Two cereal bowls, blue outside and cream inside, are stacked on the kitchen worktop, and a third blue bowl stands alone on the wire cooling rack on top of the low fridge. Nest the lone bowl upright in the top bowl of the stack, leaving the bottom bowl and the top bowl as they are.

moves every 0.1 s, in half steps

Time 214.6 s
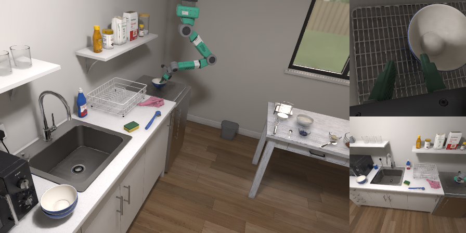C530 R490729799453580537529474592038e600663801

R453550539500500500496e456540507
R464546528e466530502
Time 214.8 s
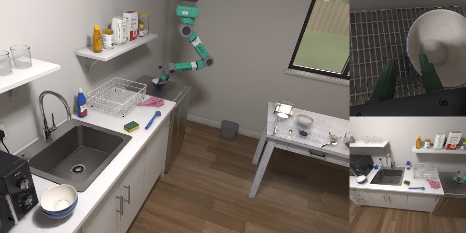C530 R485734803453580537528474592034e595668801

R472540522500502500496e472524500
R480530514
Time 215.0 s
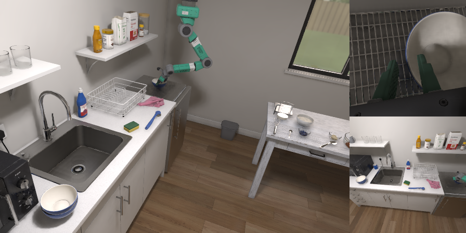C530 R482739806453580537529474592030e592670801

R488520510500500500500
R496512504
